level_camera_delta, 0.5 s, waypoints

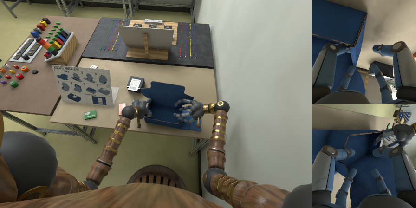R 158 909 463, -82 55 18, -28 -64 71, 75, tips 0 -48 179, 47 0 179, 0 47 179, -47 -1 179. L -85 953 525, 23 79 57, -63 57 -53, 80, tips 0 47 179, 45 0 178, 0 -53 180, -47 0 179. Base. Camera 1020, 0 87 50, 100 0 0

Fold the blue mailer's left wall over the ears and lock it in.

R498506497501501503514t500487502i500500500m500500500r499500500 L494518498493499505483t500500500i502500501m501539488r500499500 B500500500
